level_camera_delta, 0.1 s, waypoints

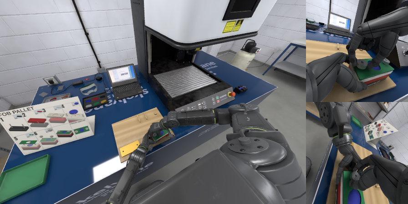R 11 641 299, 0 100 0, -100 0 6, 23, tips 13 21 105, 20 56 106, 5 57 105, -8 34 55, -18 33 50. L 14 683 301, 75 55 37, 44 0 -90, 52, tips 13 -8 104, 20 -73 105, 5 -72 105, -9 -36 47, -19 -35 43. Base. Head -26 47. Camera 723, 0 73 68, 100 0 0

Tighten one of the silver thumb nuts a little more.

R500500500500503500484t500503500i500497500m500497500l501500499 L500499499500501500486t502464490i499520498m500520495r500499500l501500500 B500500500 E499498
